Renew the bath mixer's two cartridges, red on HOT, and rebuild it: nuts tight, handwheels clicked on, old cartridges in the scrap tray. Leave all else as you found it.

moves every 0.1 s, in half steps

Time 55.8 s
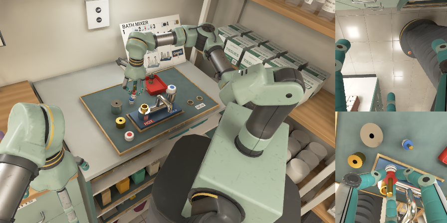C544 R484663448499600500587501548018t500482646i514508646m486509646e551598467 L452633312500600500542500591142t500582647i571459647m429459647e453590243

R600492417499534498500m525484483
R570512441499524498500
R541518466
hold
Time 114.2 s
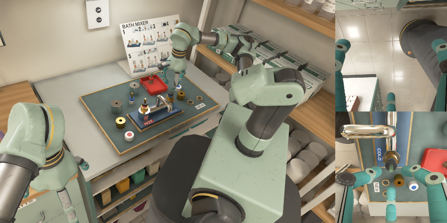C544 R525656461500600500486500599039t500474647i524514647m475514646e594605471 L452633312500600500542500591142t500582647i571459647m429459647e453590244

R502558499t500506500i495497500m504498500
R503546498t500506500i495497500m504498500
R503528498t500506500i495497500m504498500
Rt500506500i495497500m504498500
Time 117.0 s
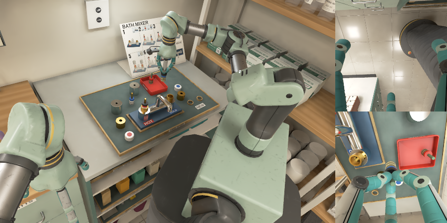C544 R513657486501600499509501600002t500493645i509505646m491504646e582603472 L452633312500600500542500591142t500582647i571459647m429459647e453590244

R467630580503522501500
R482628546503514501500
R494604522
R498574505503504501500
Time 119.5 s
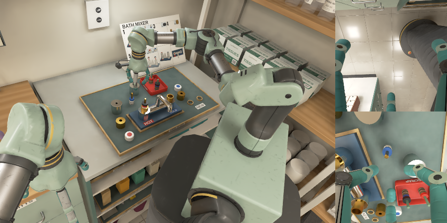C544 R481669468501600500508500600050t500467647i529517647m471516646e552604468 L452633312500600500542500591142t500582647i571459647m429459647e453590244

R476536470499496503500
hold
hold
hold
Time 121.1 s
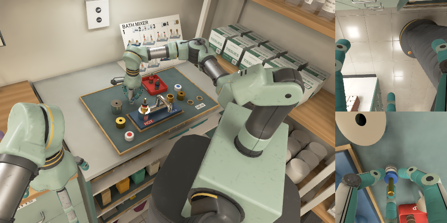C544 R478688464500600500506500600026t500481647i518511647m480512647e547614468 L452633312500600500542500591142t500582647i571459647m429459647e453590244

Rt500506500i495497500m505497500
Rt500501499i499499499m502499499
Rt500508495i489493494m511493494
Rt500516491i479488487m521488487
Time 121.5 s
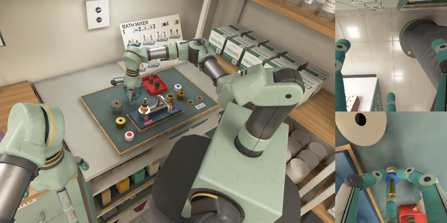C544 R478688464500600500506500600020t500484646i516509647m483510647e547614468 L452633312500600500542500591142t500582647i571459647m429459647e453590244

Rt500522488i473485482m527485482
Rt500520489
R503492498
R512470498
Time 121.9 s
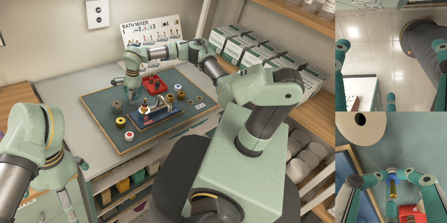C544 R478688464500600500506500600018t500486646i515509646m483509646e547614468 L452633312500600500542500591142t500582647i571459647m429459647e453590244

R528444496500498500500
R565412494500496500500
R607392491500492500500
R646386487500490500500
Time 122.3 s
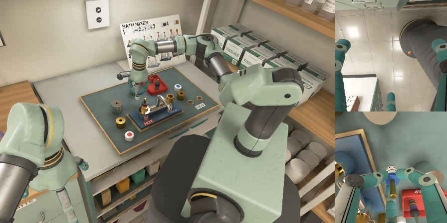C544 R487676464500600500504500600018t500486646i515509646m483509646e555609470 L451633312500600500542500591142t500582647i571459647m429459647e453590244

R671392487500488500500
R684412485499488498500
R684436485499488498500
R654474485499490498500
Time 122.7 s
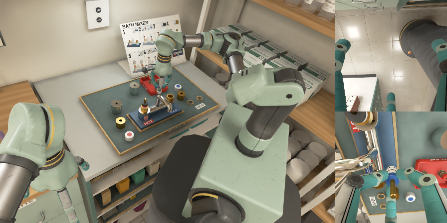C544 R510664462500600500499500600018t500486646i515509646m483509646e580605472 L452633312500600500542500591142t500582647i571459647m429459647e453590244

R614504487
R569516492499496498500
hold
hold
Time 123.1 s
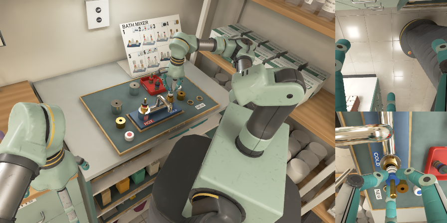C544 R525665461500600500496500600018t500486646i515509646m483509646e594609471 L452633312500600500542500591142t500582647i571459647m429459647e453590244

hold
hold
Rm527487483
hold
R501498493
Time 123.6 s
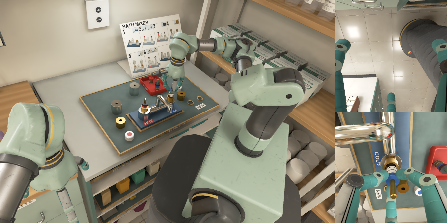C544 R525665461500600500495500600018t500486646i515509646m483510646e595609471 L452633312500600500542500591142t500582647i571459647m429459647e453590244

R501498490
R500498488t500518490i473486482
R501498493
R500502496
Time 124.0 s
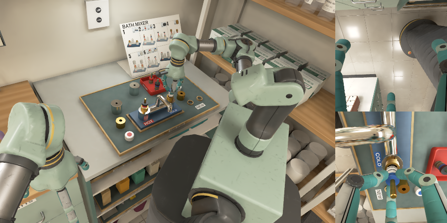C544 R525665460501600500496500600018t500486646i515509646m483510646e594609471 L452633312500600500542500591142t500582647i571459647m429459647e453590244

R501506497
R501510497
R501512497
R502512499
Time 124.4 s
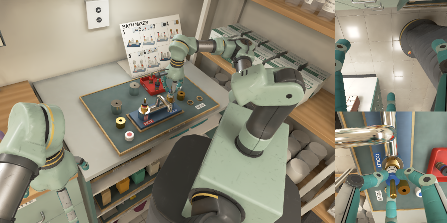C544 R525667460500600500496500600018t500486646i515509646m483510646e594609471 L452633312500600500542500591142t500582647i571459647m429459647e453590244

R503512498
R503512498
R503512496
R503512496
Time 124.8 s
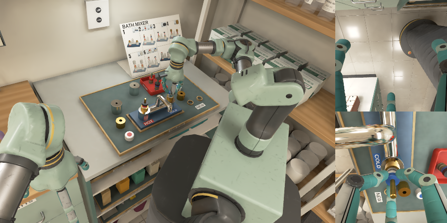C544 R525669460500600500495500600018t500486646i515509646m483510646e594610471 L452633312500600500542500591142t500582647i571459647m429459647e453590244

R501512497
R502512499i472487482
R502510499
hold
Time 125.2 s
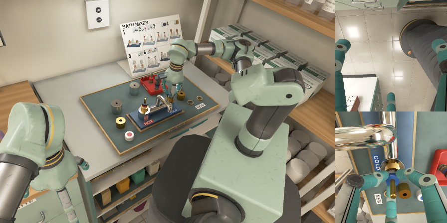C544 R525671460500600500495500600018t500486646i515509646m483510646e594611471 L452633312500600500542500591142t500582647i571459647m429459647e453590244

R503502496
hold
hold
hold
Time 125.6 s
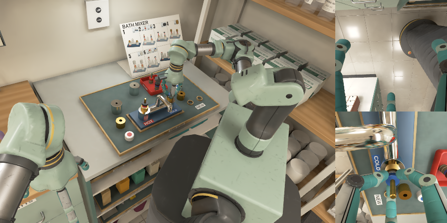C544 R525672460500600500496500600018t500486646i515509646m483510646e594611471 L452633312500600500542500591142t500582647i571459647m429459647e453590244

Rt500513493i478490487m522490488
R502498499500502500500t500505498i492496497m508496497
Rt500499500i501500500m499500500
R502496499t500498500i502501500m498501500
R502476499t500497500i502502500m498501500
R502450499501498502500t500496500i503502500m497502500
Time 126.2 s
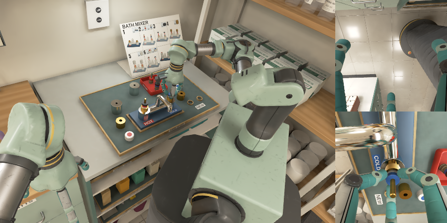C544 R525671460501600500496500600024t500483646i518511647m481511647e594611471 L452633312500600500542500591142t500582647i571459647m429459647e453590244

R498420505t500486500i510506500m490506500
R492406518t500482500i513507500m488507500
R476422557500502500500m491505500
R458454597500504500500i506503500
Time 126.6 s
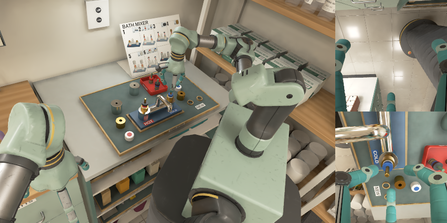C544 R523659464500600500496500600053t500466646i530518647m470517647e594608471 L452633312500600500542500591142t500582647i571459647m429459647e453590244

R443494632500508500500
R438526651500508500500
R438552651502508499500e414494506
R444570638
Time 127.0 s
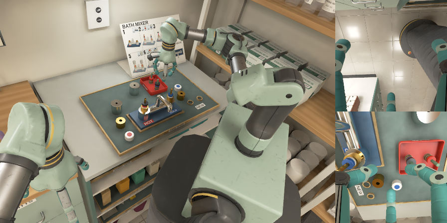C544 R513662486500600499500501600055t500465646i531518647m469518647e584606472 L452633312500600500542500591142t500582647i571459647m429459647e453590244

R460574605503504501500
R474568569
R488548536503502501500
hold
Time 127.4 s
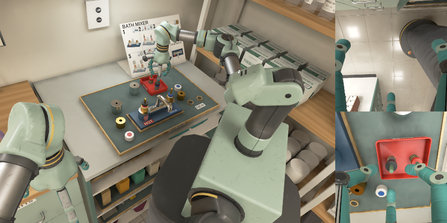C544 R509672497500600500501500600055t500465646i531518647m469518647e576608472 L452633312500600500542500591142t500582647i571459647m429459647e453590244

hold
hold
hold
hold
R502512495t500504501i495497500m505498500
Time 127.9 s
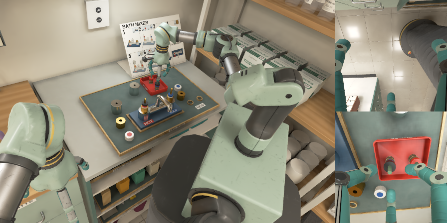C544 R509673498500600500502500600055t500465646i531518647m469518647e575608472 L452633312500600500542500591142t500582647i571459647m429459647e453590244

R502530492
R502548492t500504500m505497500
R501556493t500505500i495497500m504497500
R502552495t500506500i495497500m504497500
